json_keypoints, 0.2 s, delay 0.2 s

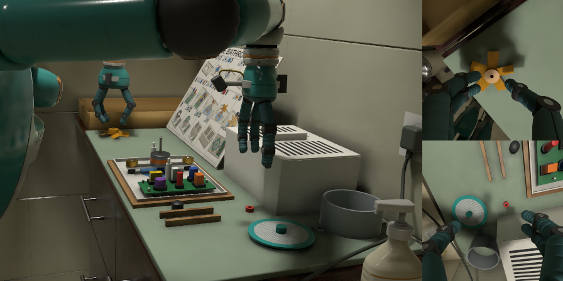R 503 -237 138, 1 -7 -100, 18 98 -7, 93, tips 0 -58 146, 12 52 147, -12 54 147. L 363 385 63, 0 0 -100, 82 -57 0, 37, tips 0 28 146, 12 -26 146, -12 -26 147. Base. Camera 128 -963 362, 36 90 -25, 93 -35 6
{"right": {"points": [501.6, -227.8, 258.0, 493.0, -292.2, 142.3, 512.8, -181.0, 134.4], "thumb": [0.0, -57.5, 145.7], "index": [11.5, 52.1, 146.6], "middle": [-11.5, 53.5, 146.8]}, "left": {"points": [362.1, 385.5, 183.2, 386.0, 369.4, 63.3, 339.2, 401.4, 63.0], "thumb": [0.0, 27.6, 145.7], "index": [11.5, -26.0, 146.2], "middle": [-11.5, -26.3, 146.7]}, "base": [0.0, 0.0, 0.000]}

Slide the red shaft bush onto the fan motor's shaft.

{"right": {"points": [512.3, -208.6, 218.5, 509.9, -250.8, 98.6, 515.1, -166.7, 98.5], "thumb": [0.0, -45.6, 145.7], "index": [11.5, 32.0, 130.9], "middle": [-11.5, 33.3, 133.1]}, "left": {"points": [362.4, 385.6, 182.9, 386.2, 369.4, 63.0, 339.4, 401.5, 62.8], "thumb": [0.0, 27.6, 145.0], "index": [11.5, -26.3, 146.2], "middle": [-11.5, -26.7, 146.0]}}
